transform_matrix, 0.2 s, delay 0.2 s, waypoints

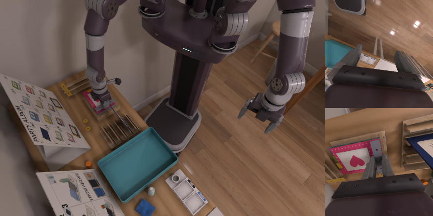R 470 -176 877, 0 -1 -100, 30 95 -1, 21. L 302 453 1110, 0 0 -100, 0 100 0, 94. Base. Camera 828 361 1765, -48 -27 -83, -56 82 6
right matrix: -0.954 0.299 -0.003 0.470 0.299 0.954 -0.009 -0.176 0.000 -0.010 -1.000 0.877; gripper: 0.021
left matrix: -1.000 0.000 -0.002 0.302 0.000 1.000 -0.002 0.453 0.002 -0.002 -1.000 1.110; gripper: 0.094
base: 0.000 0.000 0.000

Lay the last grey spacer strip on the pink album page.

right matrix: -0.953 0.302 -0.002 0.470 0.302 0.953 -0.008 -0.176 -0.001 -0.008 -1.000 0.873; gripper: 0.000
left matrix: -1.000 0.000 -0.001 0.302 0.000 1.000 -0.001 0.453 0.001 -0.001 -1.000 1.110
